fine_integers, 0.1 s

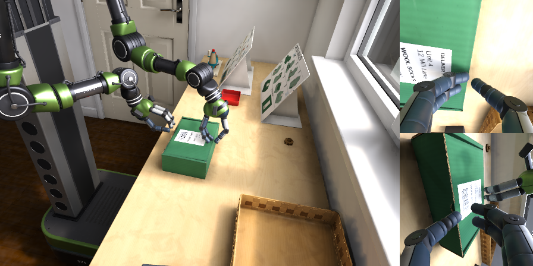R 394 -10 112, 86 -3 -50, 50 -1 87, 14, tips 0 -16 145, 12 15 146, -12 15 146. L 567 -21 97, 1 -30 -95, 100 0 1, 8, tips 0 16 146, 12 -4 143, -12 -15 147. Base. Camera 650 -796 698, -14 79 -60, 98 21 5
39374,-1031,11193,16041,15569,8969,1446,0,-1617,14496,1151,1534,14640,-1152,1546,14609,56653,-2108,9728,20566,20507,-2995,847,0,1610,14568,1152,-440,14255,-1151,-1454,14699,0,0,0

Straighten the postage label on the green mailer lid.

37517,-3791,9525,16034,15571,8971,999,0,-1318,14394,1151,1275,14536,-1152,1330,14554,55812,-2270,10033,20715,20822,-2411,2039,0,1618,14565,1151,-2868,15064,-1151,-1410,14714,4,-3,-1
